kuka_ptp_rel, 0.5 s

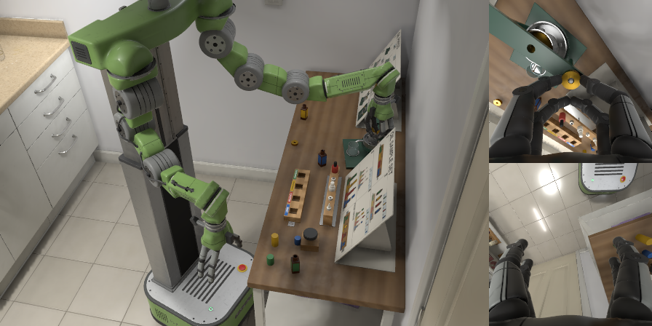R joints 20 -30 74 70 117 152 6, 413 -320 172, 0 0 -100, 0 100 0, 126, tips 18 -74 147, 18 74 147, -18 74 147, -18 -74 147. L joints 27 37 21 48 131 133 -101, 588 453 173, 0 0 -100, 90 -43 0, 22, tips 19 19 146, 18 -19 146, -18 -7 142, -18 6 142. Torso joints 806. Base. Camera 1034 -1022 1350, -44 61 -66, 84 54 -6

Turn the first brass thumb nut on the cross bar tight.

R: PTP_REL {A1 0.03, A2 -0.06, A3 0.03, A4 0.04, A5 0.00, A6 0.01, A7 -0.03}
L: PTP_REL {A1 0.25, A2 -0.97, A3 1.25, A4 -0.12, A5 0.24, A6 0.07, A7 -5.73}
L: GRIP(6.1)
L: SET_thumb({thumb_x 0.1, thumb_y -13.5, thumb_z -8.1})
L: SET_index({index_x 0.0, index_y 18.1, index_z -13.1})
L: SET_middle({middle_x 0.0, middle_y 17.8, middle_z -10.5})
L: SET_ring({ring_x 0.0, ring_y -16.9, ring_z -10.5})
